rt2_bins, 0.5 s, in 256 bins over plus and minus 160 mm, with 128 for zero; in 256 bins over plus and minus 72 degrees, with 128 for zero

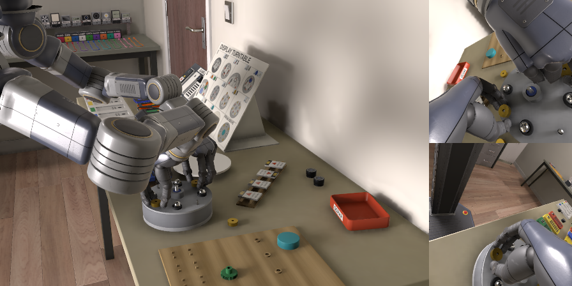R 375 -35 65, 0 -1 -100, -69 72 -1, 21, tips 15 29 124, 25 66 126, 6 64 125, -10 43 56, -22 42 51. L 475 52 65, 0 0 -100, -62 79 0, 23, tips 15 -28 124, 24 -66 126, 6 -65 125, -10 -43 56, -22 -42 51. Base. Camera 344 -1062 596, 15 92 -36, 99 -17 -2

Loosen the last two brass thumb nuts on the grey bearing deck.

0 127 127 128 128 128 44 184 128 128 128 128 129 127 128 128 128 128 127 130 128 128 129 129 127 128 129 128 44 180 128 128 128 128 127 127 128 127 128 128 128 128 128 128 128 128 128 128
